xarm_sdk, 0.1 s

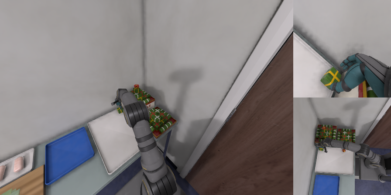R 633 -115 66, 0 0 -100, 100 -8 0, 53, tips 12 7 105, 18 72 105, 3 72 105. Base. Camera 7 103 620, 62 -51 -59, -64 -77 0
arm.set_servo_cartesian([633.2, -114.6, 66.0, -179.9, 0.0, 85.2])
arm.set_gripper_position(556)
arm.move_thumb(12.4, 7.0, 104.6)
arm.move_index(17.6, 72.3, 105.0)
arm.move_middle(2.9, 72.3, 105.4)
base.move(0.0, 0.0, 0.0)

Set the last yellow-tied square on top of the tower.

arm.set_servo_cartesian([633.2, -114.3, 58.7, -179.9, 0.0, 85.2])
arm.set_gripper_position(559)
arm.move_thumb(12.5, 6.7, 104.6)
arm.move_index(17.6, 72.4, 105.0)
arm.move_middle(3.0, 72.4, 105.4)
base.move(0.1, 0.0, 0.0)
